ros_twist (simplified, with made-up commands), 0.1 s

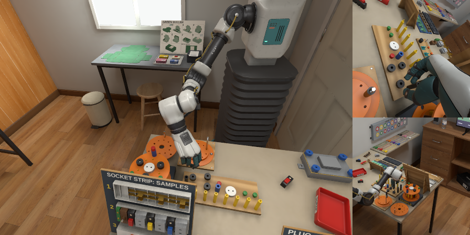R 536 -374 107, -1 0 -100, 81 59 -1, 17, tips 15 31 124, 24 63 126, 6 63 125, -10 40 65, -21 39 59. Base. Camera 954 -385 685, -76 -7 -65, -6 100 -4

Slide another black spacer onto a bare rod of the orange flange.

twist: {linear: {x: 0.133, y: -0.050, z: -0.042}, angular: {x: 0.00, y: 0.00, z: 0.00}}
gripper: {position: 0.017}
thumb: {thumb_x: 0.000, thumb_y: 0.000, thumb_z: 0.000}
index: {index_x: 0.000, index_y: 0.000, index_z: 0.000}
middle: {middle_x: 0.000, middle_y: 0.000, middle_z: 0.000}
ring: {ring_x: 0.000, ring_y: 0.000, ring_z: 0.000}
little: {little_x: 0.000, little_y: 0.000, little_z: 0.000}
cmd_vel: {linear: {x: 0.000, y: 0.000}, angular: {z: 0.00}}
